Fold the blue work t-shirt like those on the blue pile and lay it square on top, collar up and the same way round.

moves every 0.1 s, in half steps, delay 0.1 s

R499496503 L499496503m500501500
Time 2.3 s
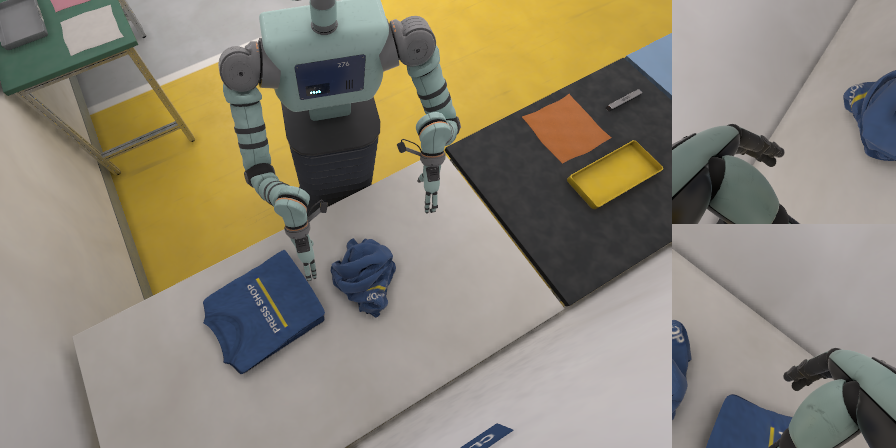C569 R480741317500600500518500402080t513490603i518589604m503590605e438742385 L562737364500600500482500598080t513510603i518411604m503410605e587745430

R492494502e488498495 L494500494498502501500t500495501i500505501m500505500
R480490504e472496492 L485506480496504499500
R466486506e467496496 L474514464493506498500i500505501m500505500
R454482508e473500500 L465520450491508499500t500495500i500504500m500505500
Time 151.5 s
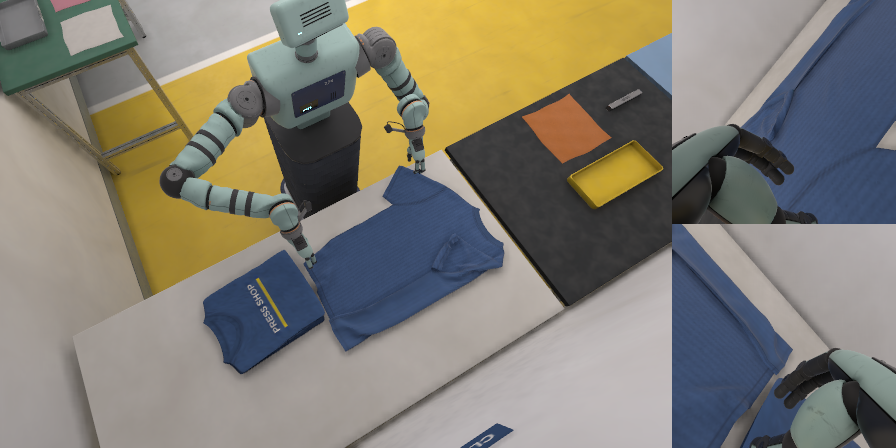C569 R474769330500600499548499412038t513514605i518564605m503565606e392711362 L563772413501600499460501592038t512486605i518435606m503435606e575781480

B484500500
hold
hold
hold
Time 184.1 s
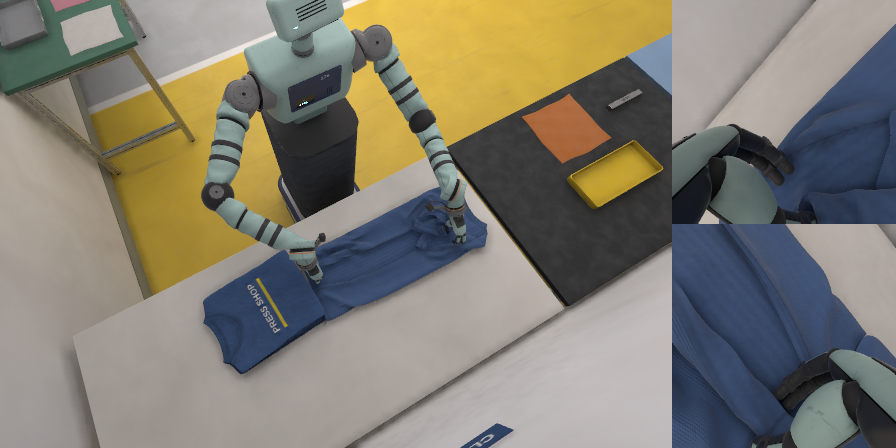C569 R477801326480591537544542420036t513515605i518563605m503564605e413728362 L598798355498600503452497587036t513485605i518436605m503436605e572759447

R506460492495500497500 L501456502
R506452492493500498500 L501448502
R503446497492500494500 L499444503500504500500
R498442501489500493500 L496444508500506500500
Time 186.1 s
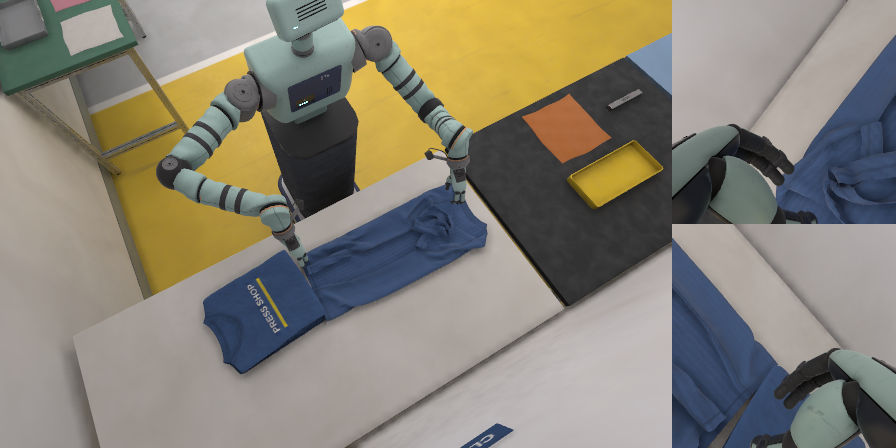C569 R469763328496600508548509413036t513515605i518563605m503564605e389708369 L590763377500600500468500595036t513485605i518436605m503436605e581761460

R551512503e546512479 L527512504500496500500
R563518501497500499500 L533520504500494500500
R568524502495500497500 L533524504500494500500
R568530502495500497500 L533528504500494500500
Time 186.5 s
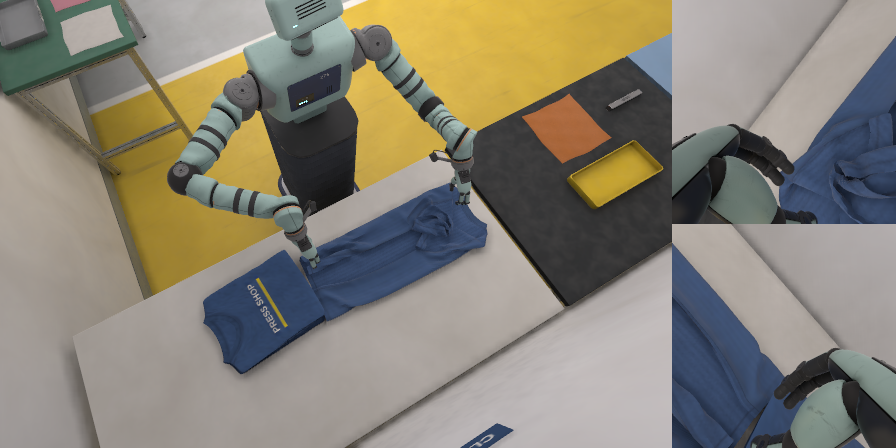C569 R480766328496600507548508413036t513515605i518563605m503564605e398710365 L596766378500600500465500594036t513485605i518436605m503436605e581761462

R563530501495500497500 L531532505497494499500
R559532502495500497500 L528534504497494499500
R553536502495500497500 L526536502500492500500
R547540502495500497500 L522540503500492500500
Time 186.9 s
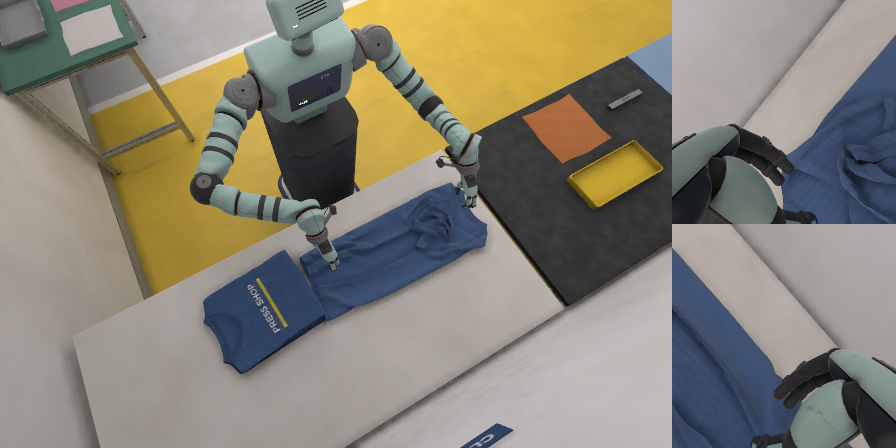C569 R494774327498600504548505412036t513515605i518563605m503564605e411717361 L603774378500600499461501592036t513485605i518436605m503436605e581762465

R542544501495500497500 L520542504499494498500
R537544503495500497500 L518542503497494499500
R530544503495500497500 L513544502498494501500
R524546503497500497500 L511546503500494500500
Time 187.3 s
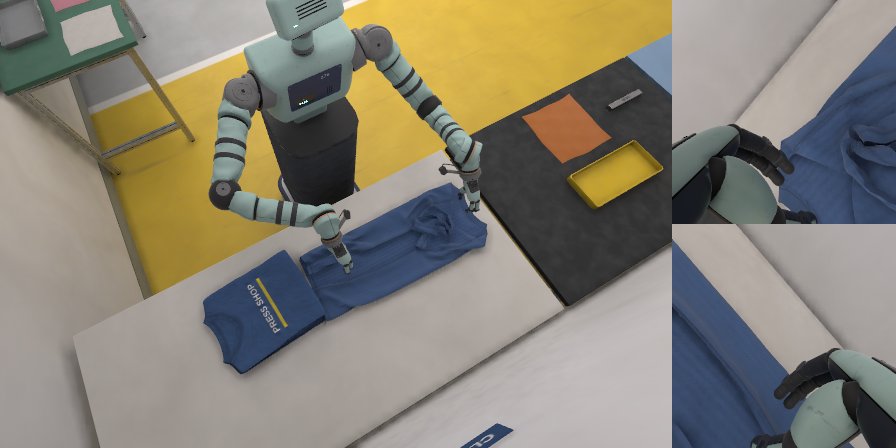C569 R504784327499600501548501412036t513515605i518563605m503564605e421725361 L608784378500600499456501590036t513485605i518436605m503436605e580765467

R518548503497500497500 L509546501499494498500
R513550502e522530503 L507548502
R509552503497500499500e522528503 L505552503500498500500
R507548502 L503550501
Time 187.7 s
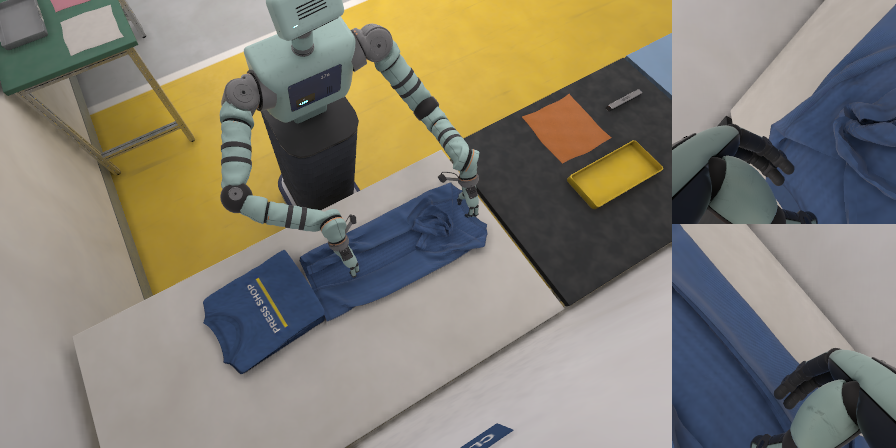C569 R509795327500600499548499412036t513515605i518563605m503564605e426732361 L610795378501600499453501588036t513485605i518436605m503436605e578768468

R504540501 L500540500
R501532502 L499530503
R499514503 L499514503
R497502503
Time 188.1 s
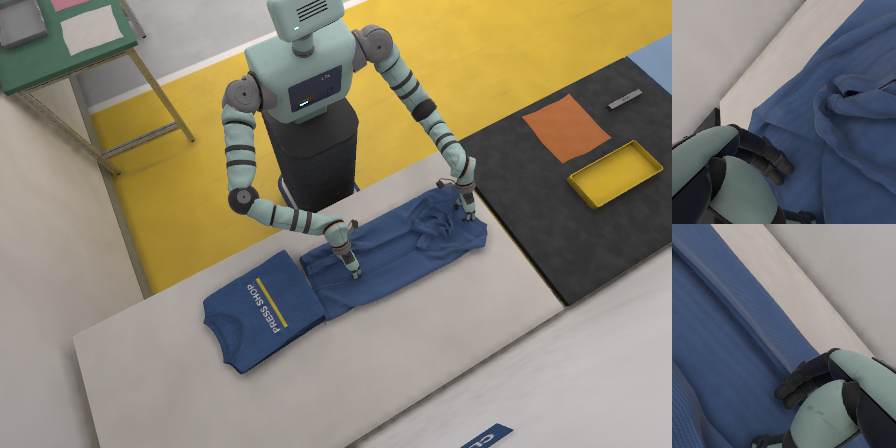C569 R510805327500600498548498412036t513515605i518563605m503564605e429737363 L611805378500600499452501588036t513485605i518436605m503436605e577770469

Li499501500
hold
Rm500499500
hold
Rt500499500
Li500500501
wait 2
Lt499500500
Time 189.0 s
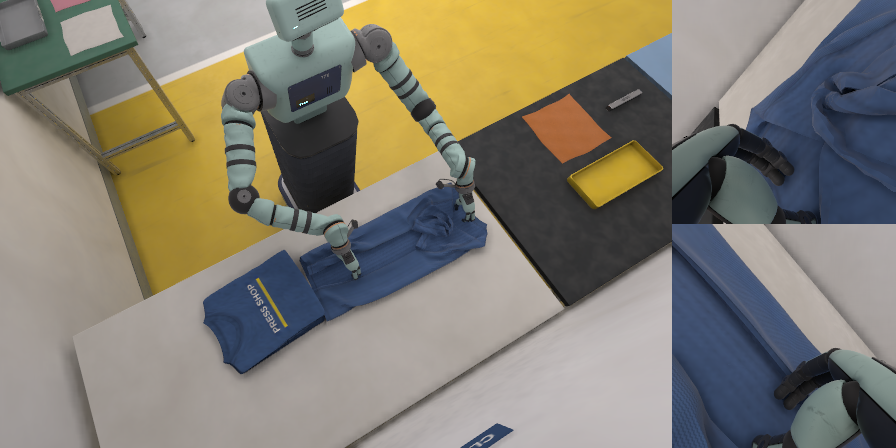C569 R510805327500600498548498412035t512515604i518563605m503563605e429738363 L611805378500600499452501588036t513485604i517437606m503436605e577770468

Rt501499500
hold
Rt501498500
Li501499499
Rm501500500
Ri500501501
Rt501499501
hold
R497502503 L497500505
R497502509500498500500m499500500 L494500514500498500500t500501500i499500500
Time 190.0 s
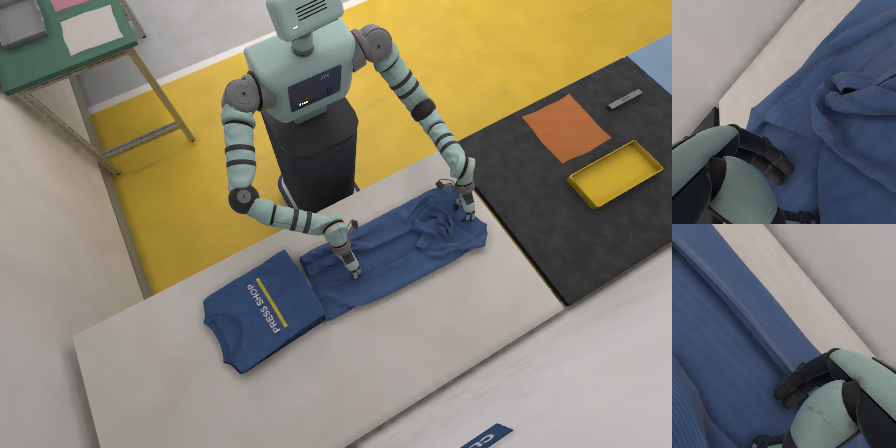C569 R510805327501600498548498412035t513515604i517564606m504563605e429738363 L611805378500600499452501588036t513485604i518436605m503436605e577770468

R498502513 L493500523
R497502516500498500500t500497500i501500499 L492500528500498500500t500502501
R495502518500496500500 L491500530500496500500i500501501
R497502518 L490500528500496500500t500503501
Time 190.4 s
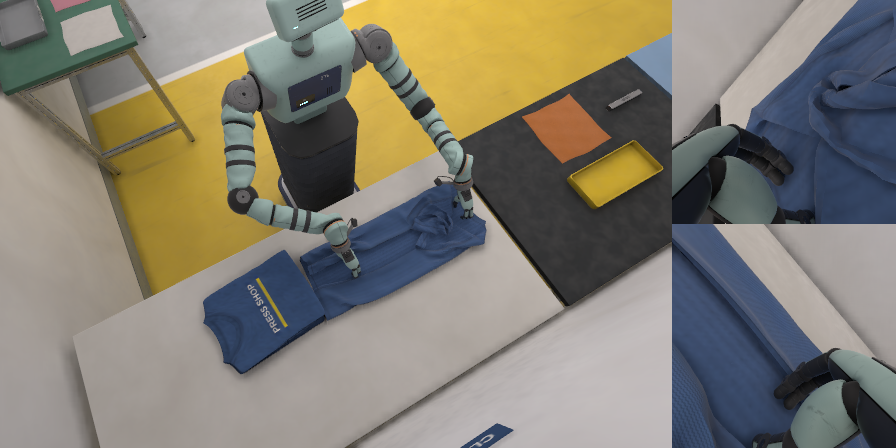C569 R510805329501600498549498413035t513516605i518564606m503564605e428738363 L610805382500600499451501587035t513484604i517436605m503436605e577772472

R497502516500498500500 L491500526500496500500
R497502516500496500500t501496500m500501500 L491502526
R496502514i499500500 L493502523500498500500t500503500
R499502509t501496501 L494502514t500504500
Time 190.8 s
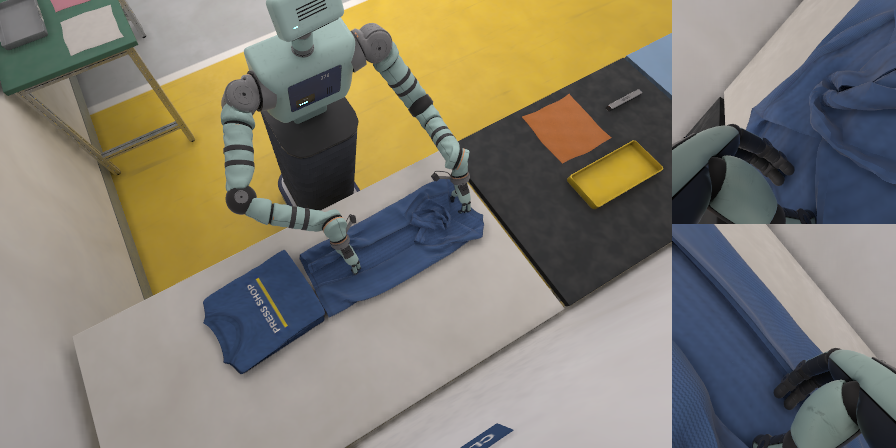C569 R510805332501600498551498414035t512516604i518564605m503564605e427738363 L608805387500600499449501586035t513484605i518436606m503436605e576775478

R499502504 Li500501499
Rt501501500i500499500m500499500
Rt501506499i500496500m500498500 Li500500499
Rt501509499i500494500m500497500
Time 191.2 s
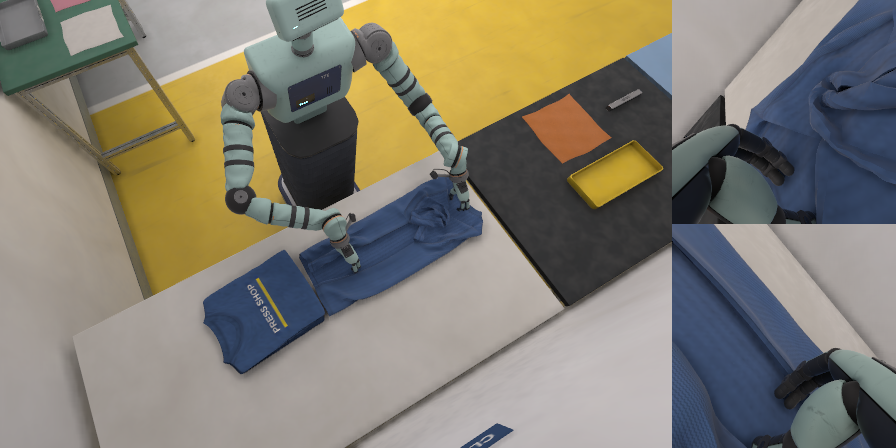C569 R510805333500600498552498414036t512515604i518564605m503564605e427738363 L608805389500600499448501585035t513485605i518437605m503436605e576775479

Lt500503500
Rt501504500i500498500m500498500
Ri500499500m500498500 Li500500501
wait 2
Rt500499500m500499500
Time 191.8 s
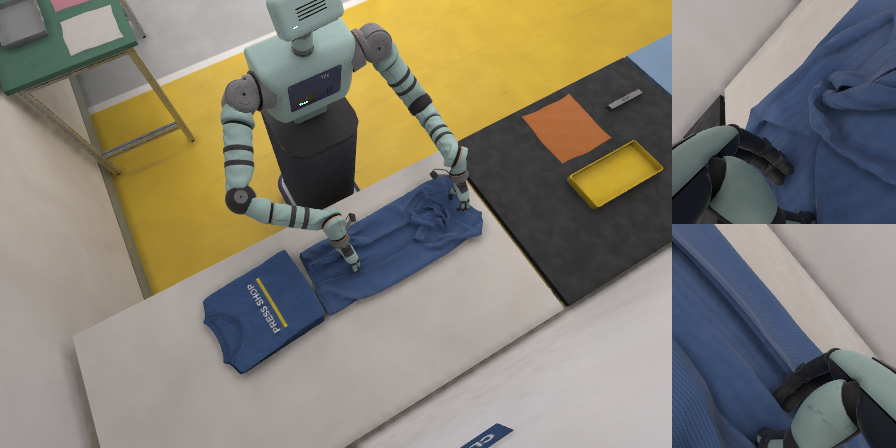C569 R510805333501600498552498414026t513522604i517560605m503561605e427738363 L608805389500600499448501585036t513485604i518436605m503436605e576775479

hold
R497502505 L499500509500498500500
R497502511500498500500 L493500519
R495502516500496500500t500498501i500501500 L489500526500498500500
R495502518500496500500 L490500528500496500500i500500499
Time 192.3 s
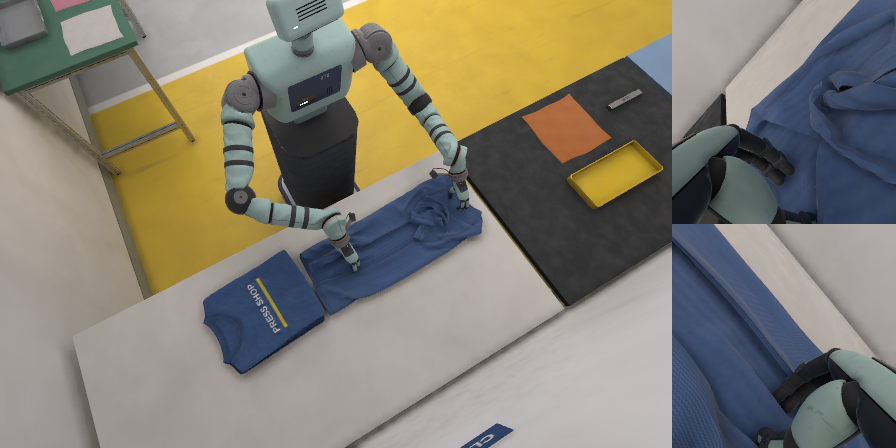C569 R510805334501600498552498415025t512522603i517559605m503560605e426738363 L607805390500600499447501585036t513486604i518437606m503436605e575776481

R495502518 L490500528
R495502516500498500500 L490500528502496499500
R495502518500496500500 L490500528
R495502518 L489500526500498500500t499501500
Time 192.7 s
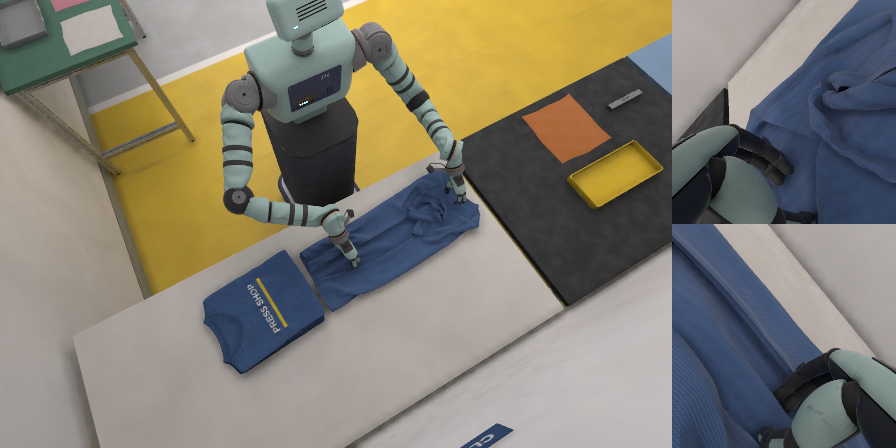C569 R509805337501600498554498416025t512523604i517560605m503560605e425738363 L605805396500600499445501584036t513486604i518437605m503436605e574778486

R495502518502496499500i500499500 L490500528500496500500i500500501
R495502516 L490500528t499501501
R495502516500496500500 L489500526499496498500
R495502518 L490500528
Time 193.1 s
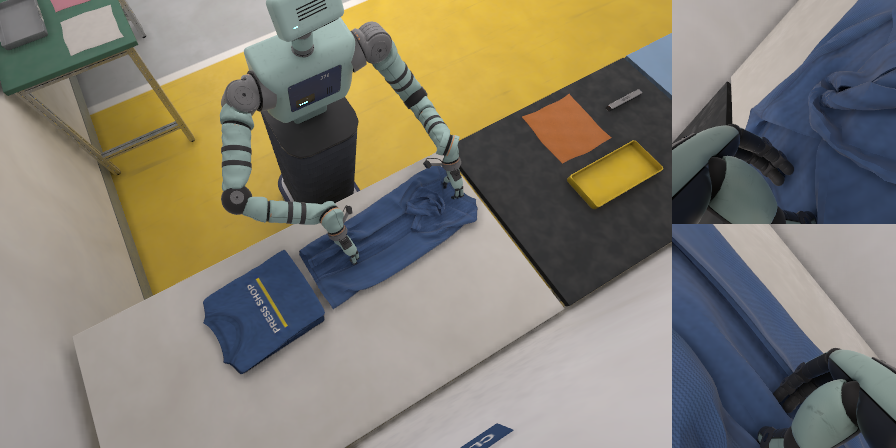C569 R509805340501600498556498417024t512523604i517560605m503560605e423739363 L603805402500600499443501582036t513485604i518436605m503436605e573780491

R496502514501498502500 L492502521500498500500
L495502512
Lt499504500
R499502503
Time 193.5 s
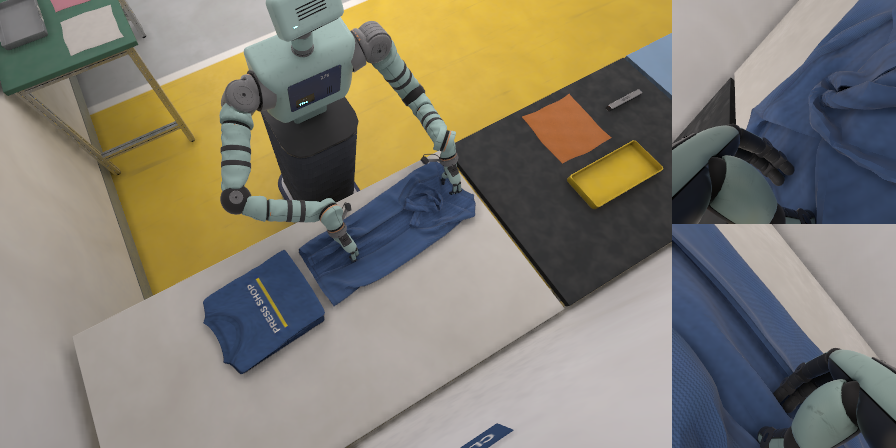C569 R508805343501600498558498418024t512523604i517560605m503560605e423739363 L602805406501600499442502581035t513484605i518436606m503436605e571781495

hold
Lt500504500
Li500500499
R499494503 L499492503t500505500i500499499m500499500
R499478503t501494500i500502500m500502500 L499478503
R499456503t501493500i500504500m500504500e496470493 L500456500t500502500i500499500
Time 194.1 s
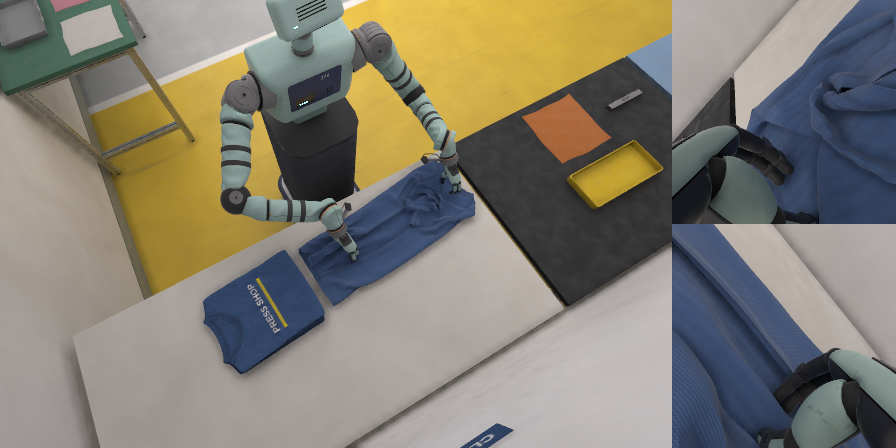C569 R508805343501600499558498418025t512522604i517560605m503560605e423739363 L602805406501600499442501581037t512486605i518436605m503436605e572781495

R497438503t500494500i500505500m500505500e495460491 L498438501t500499500
R496434501e495460491 L497432503t500497500
R498438501 L499438503
R501448502500498500500 L498450501
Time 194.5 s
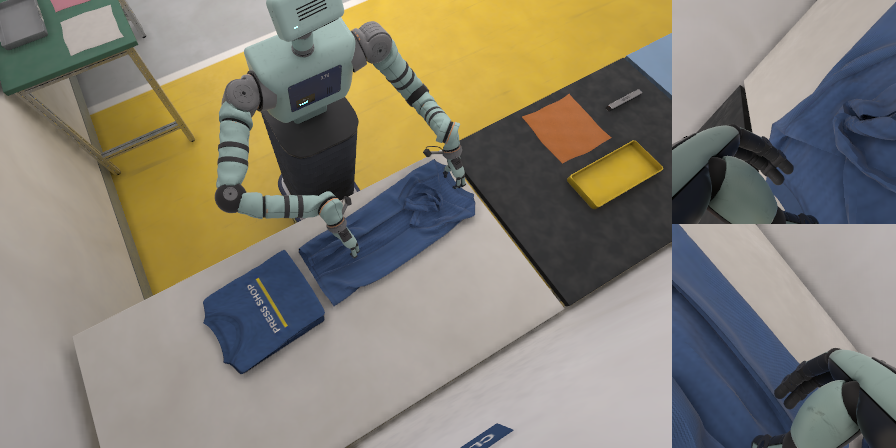C569 R508792343501600498558498418037t513515604i517565605m503565605e421731361 L602792406501600499442502581039t512487605i518435605m503436605e574778493

R503462503 L494464500500502500500
R504470505500498500500 L488472502500504500500
R508470506500496500500 L482474502501504502500
R512472511 L473476502501504502500
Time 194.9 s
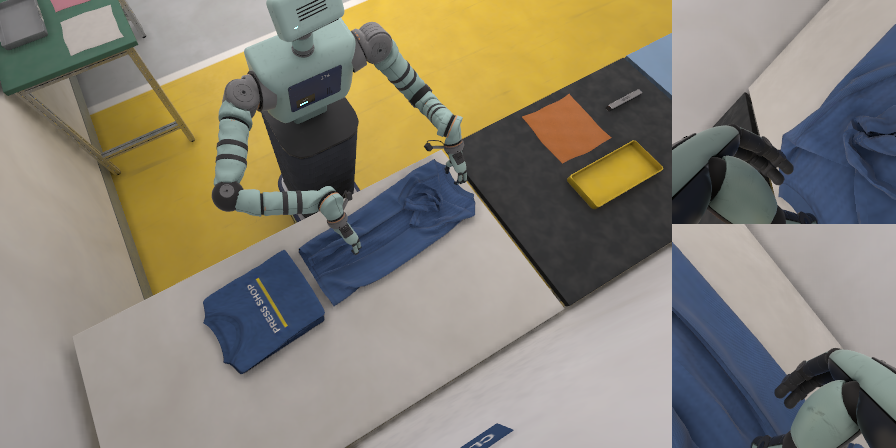C569 R509784343501600498559498419038t512515604i517565605m503565605e421726360 L600785406501600499443501582038t512486605i518435605m503436605e577776490

R517474514500498500500 L465476503500504500500
R521476514500496500500 L459478503502504499500
R524478517 L452480501502504499500
R528478521502496499500 L446482500500504500500e484508484
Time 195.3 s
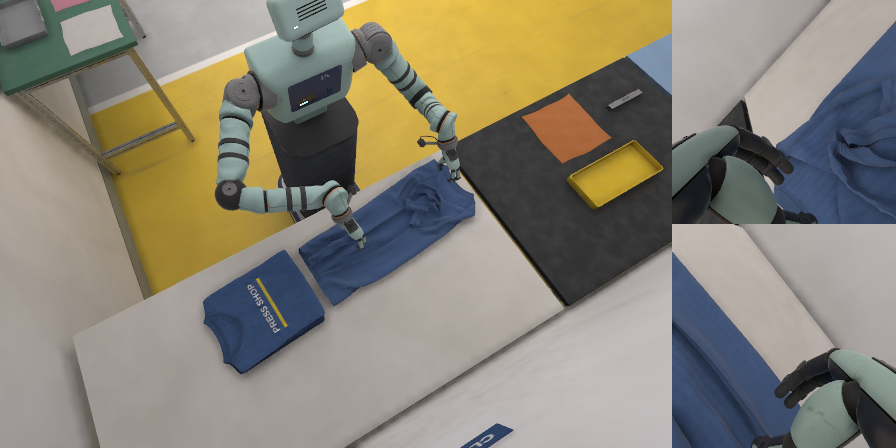C569 R514779346501600498561498421038t512515604i517565605m503565605e424724360 L593780406501600500446501584038t512486605i518435605m503436605e577776489

R530478522 L440484502501504502500
R535480525500496500500 L434484504501504502500
R538482528 L428484504500504500500
R543484528500498500500 L421486502500504500500
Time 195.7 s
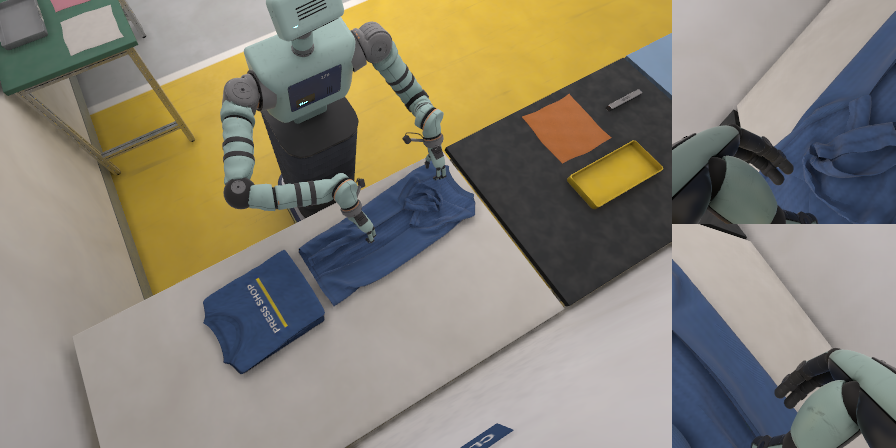C569 R521775351501600499563499423038t512515604i517565605m503565605e431722360 L579777407500600499448501586038t512486605i518435605m503436605e573778486

R546486532500496500500 L415488502501504502500
R548486533500496500500 L411488503501504502500
R551486534 L404488503500504500500
R553490536500498500500 L398490503500506500500e485500459
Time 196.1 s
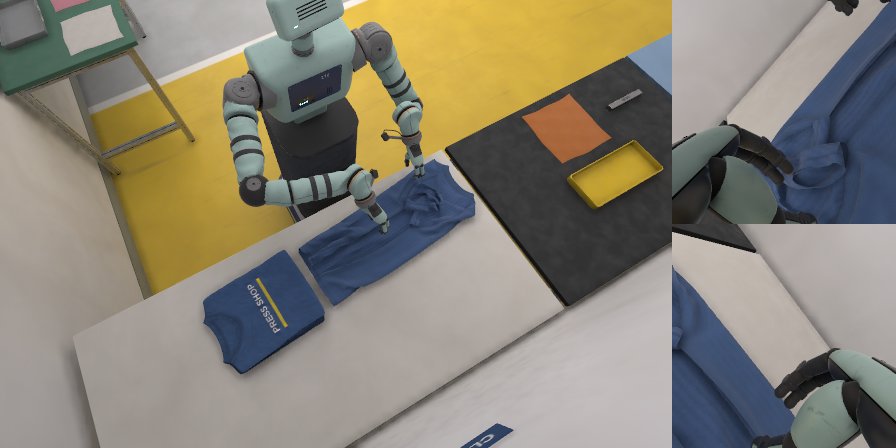C569 R532772357500600499565499424038t512515604i517565605m503565605e442721362 L560775407500600499451501587038t512486605i518435605m503436605e568781480

R556490539500496500500 L394490504501506502500e522474455
R558492538500496500500 L394492502e559438441
R556494537499496498500 L396492504501504502500e579396418
R548496533 L409496506503504501500e566386410
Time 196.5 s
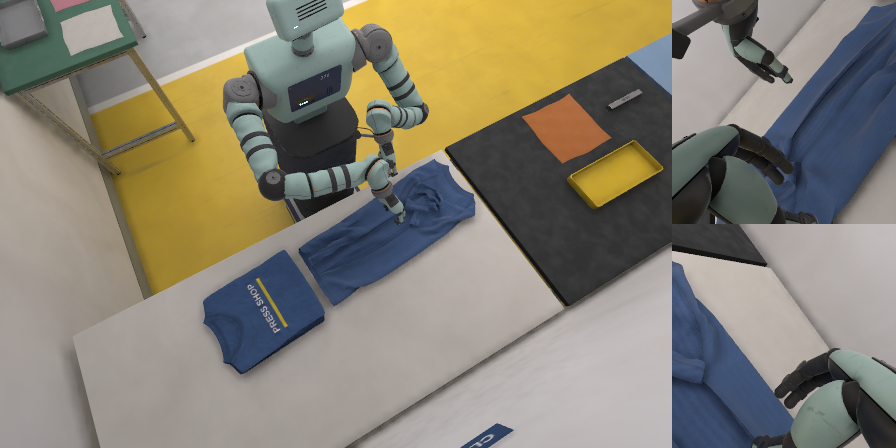C569 R544771364500600500567500425038t512515604i517565605m503565605e455721366 L540774408501600499453501589038t512486605i518435605m503436605e571775469

R538496526 L430496505e533404420
R523496518500498500500 L453496504e510440446
hold
L492494502
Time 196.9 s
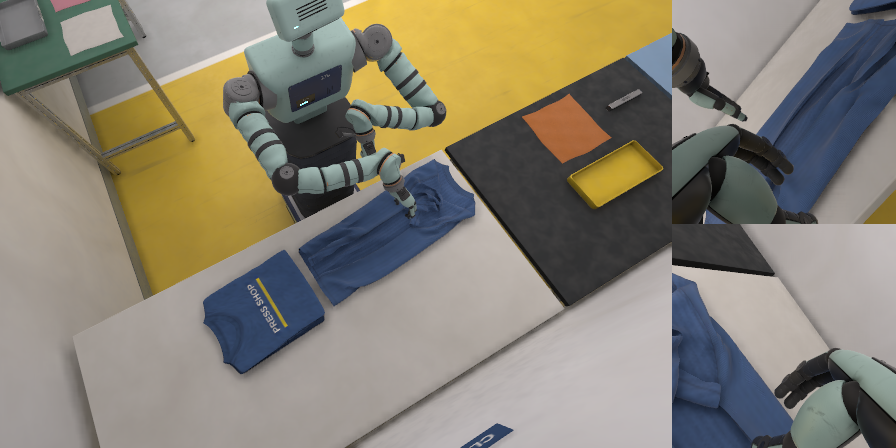C569 R553771370499600500568500427038t512515604i517565605m503565605e463721370 L524774409501600499455501589038t512486605i518435605m503436605e580754452

hold
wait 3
L496496501
R496496501
hold
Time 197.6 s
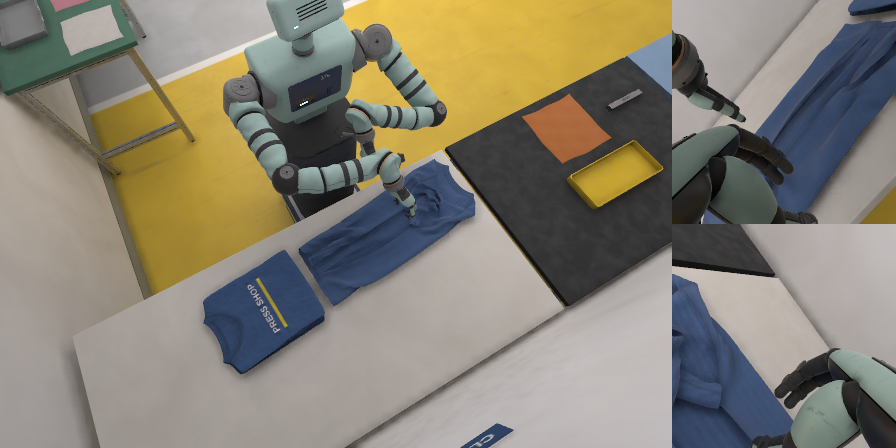C569 R553771370500600500568500427038t512515604i517565605m503565605e463721370 L524773409500600500455500589038t512486605i518435605m503436605e580754452

hold
R498498501
hold
B502495500
B505485500
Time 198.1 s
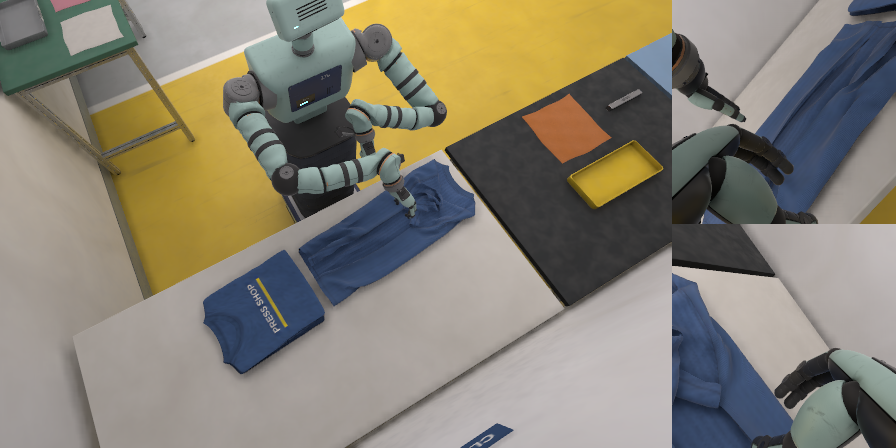C569 R552771369500600500568500427038t512515604i517565605m503565605e463721370 L524773409500600500455500589038t512486605i518435605m503436605e580753452

B509475500
B513466500
B517457500
B519450500
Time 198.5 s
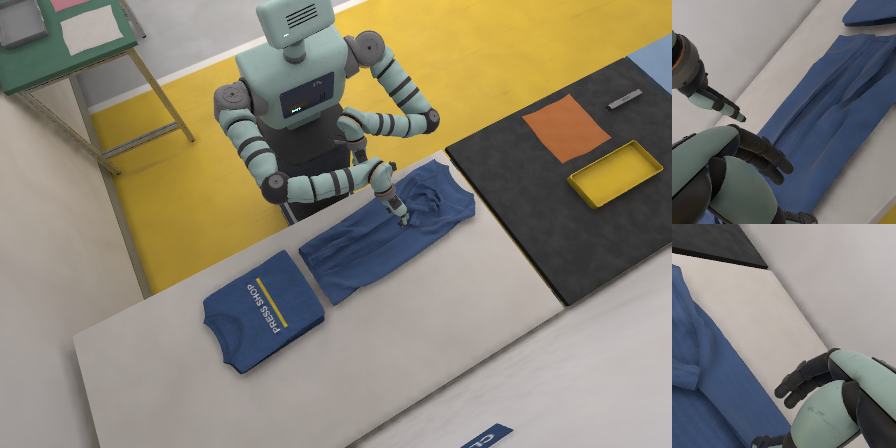C569 R544771360500600500568500427038t512515604i517565605m503565605e456721362 L515773399500600500455500589038t512486605i518435605m503436605e573753443

B521445500
L497496503 B522441500
B523439500
B523439500
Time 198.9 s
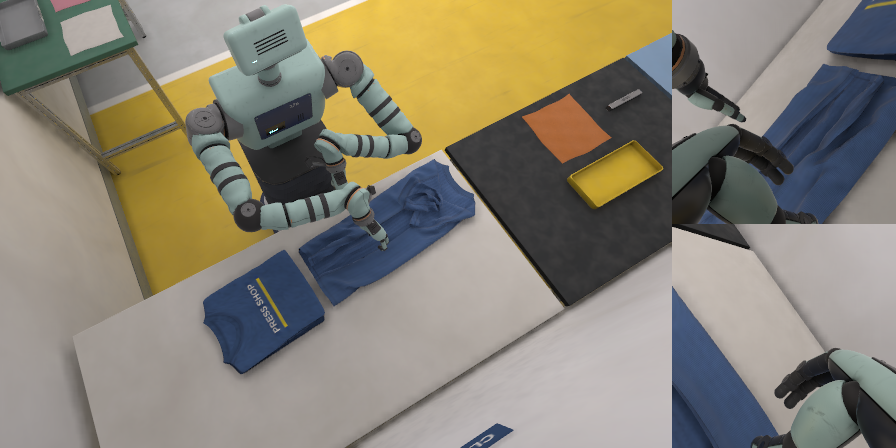C569 R527771339500600500568500427038t512515604i517565605m503565605e440721343 L498773378500600500455500589038t512486605i518435605m503436605e557753424

B523441500
B521444500
B519449500
B517455500
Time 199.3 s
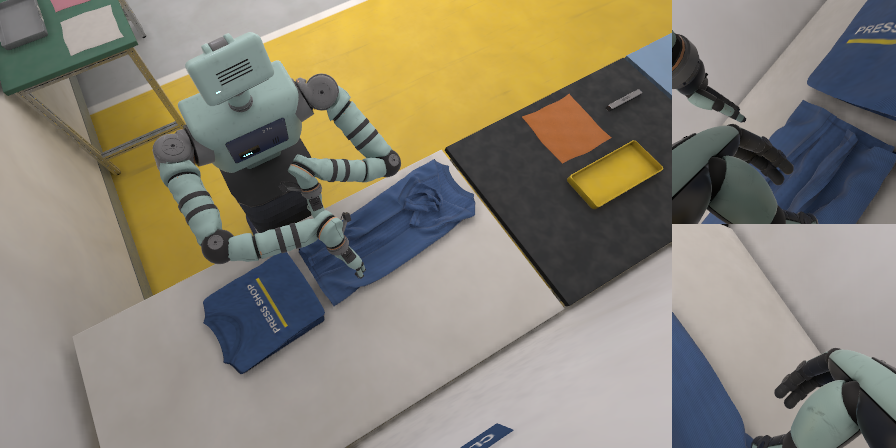C569 R508771318500600500568500427038t512515604i517565605m503565605e422721321 L480774357500600500455500589038t512486605i518435605m503436605e539753403

B514463500
B511473500
B507483500
B503492500
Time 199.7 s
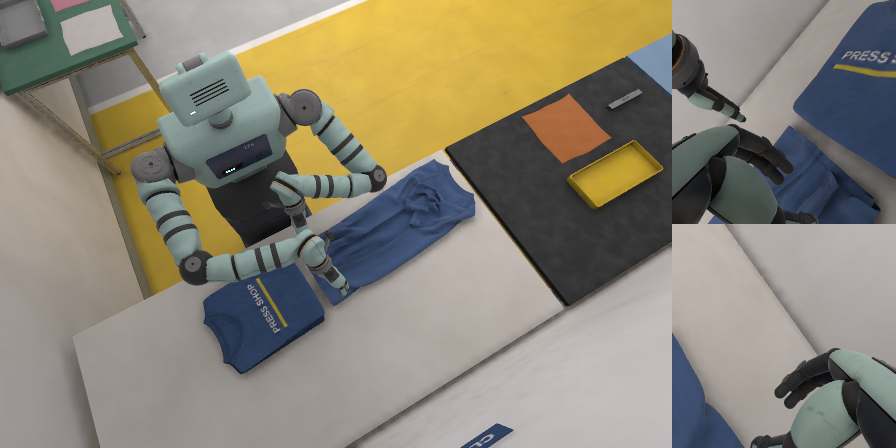C569 R498771305500600500568500427038t512515604i517565605m503565605e410721308 L469773345500600500455500589038t512486605i518435605m503436605e527753389

hold
hold
hold
hold
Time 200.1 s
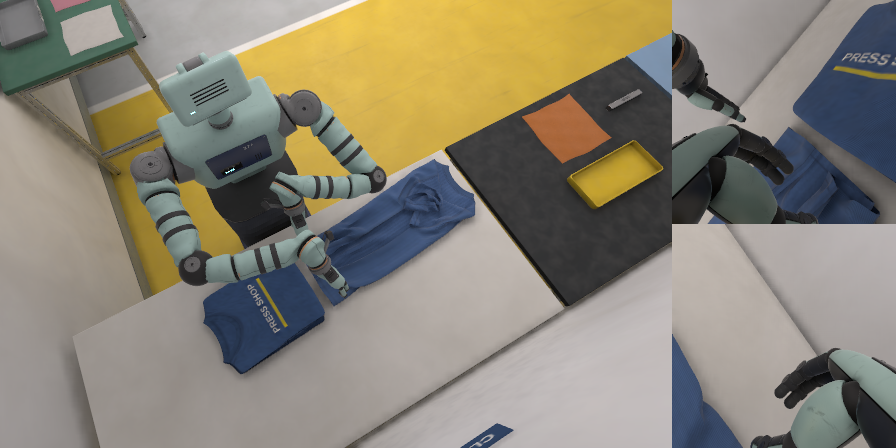C569 R498771306500600500568500427038t512515604i517565605m503565605e409721306 L470773345500600500455500589038t512486605i518435605m503436605e526753387

hold
hold
hold
hold
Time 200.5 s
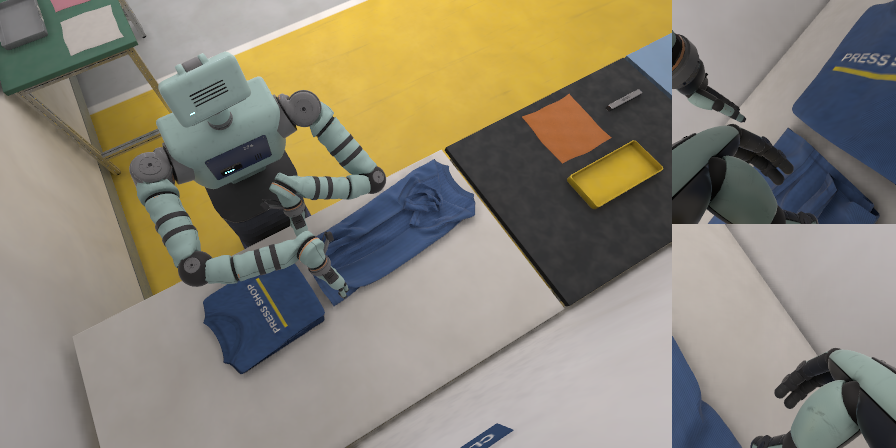C569 R498771305500600500568500427038t512515604i517565605m503565605e409721306 L469773344500600500455500589038t512486605i518435605m503436605e525753387

R498508501 L501506502
R495524497 L503520501e491536526
R494542495 L505536503e494540535
R494554495 L505548503e500536540
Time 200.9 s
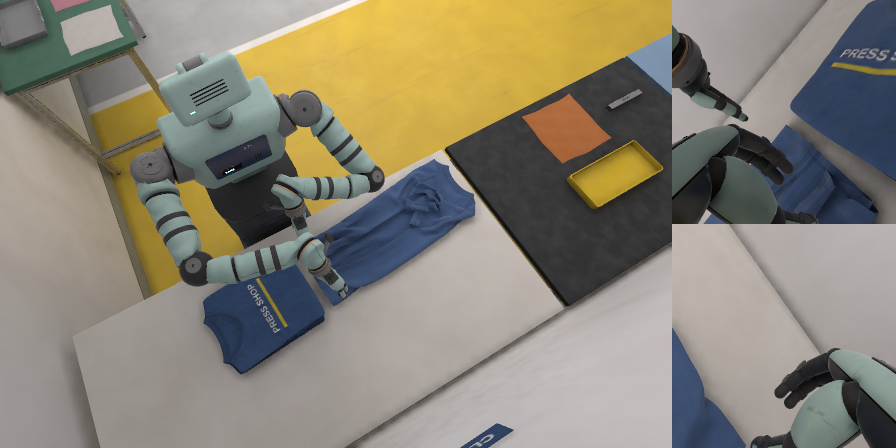C569 R498775305500600500568500427038t512515604i517565605m503565605e408723306 L470777344500600500455500589038t512486605i518435605m503436605e525757390

R494560495 L505554503e499534542
R494560495 L505554503e500528540
R495560497 L503554503
R496560499 L501556502e498522534
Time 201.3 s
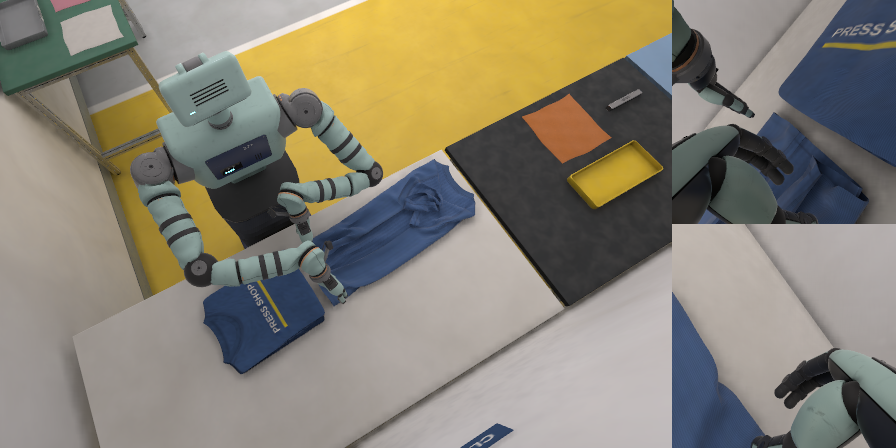C569 R497789304500600500568500427038t512515604i517565605m503565605e408730307 L472790345500600500455500589038t512486605i518435605m503436605e525764399

R497560499 L500558500e497520530
R498556501 L498556501
R498546501 L499544503
R499530503 L499530503
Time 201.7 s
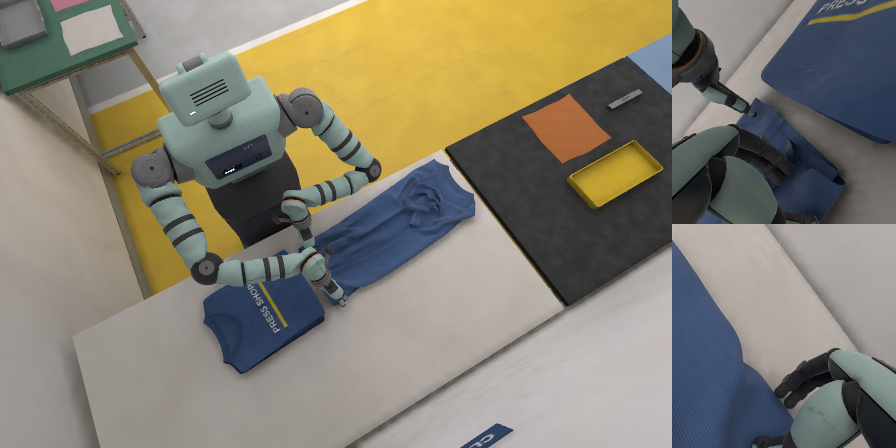C569 R497803303500600500568500427038t512515604i517565605m503565605e409738310 L472803345500600500455500589038t512486605i518435605m503436605e524769405

R496512501 L498514501
R496504501
Li500500501
Rt501498501
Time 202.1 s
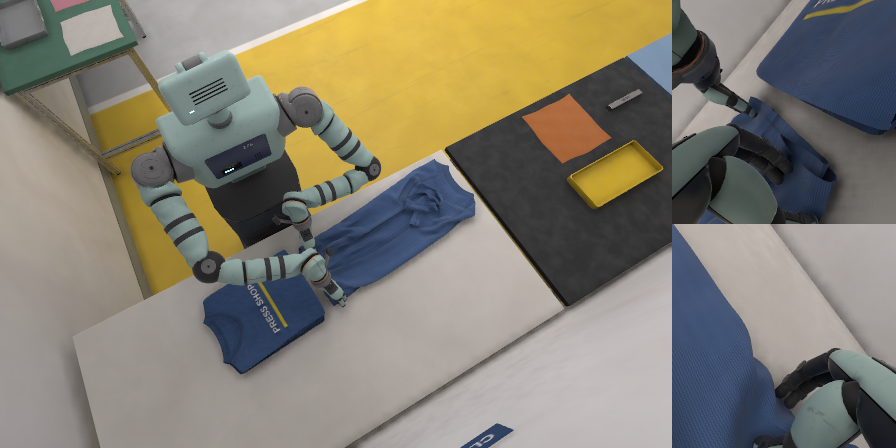C569 R497805304500600500568500427037t512515604i517565605m503565605e409741311 L472805345501600499455501589038t512486605i518435605m503436605e524769406

Rt501502500i500498500m500498500 Lt500497500i500502501m500502501
R496504501t501505500i500496500m500495500 L500504500t500495500i500505500m500504501
R497504503i500496500 L499504498t500495500i500506500
R497504503i500496500m500495500 L499504498t500495500i500506500m500505500
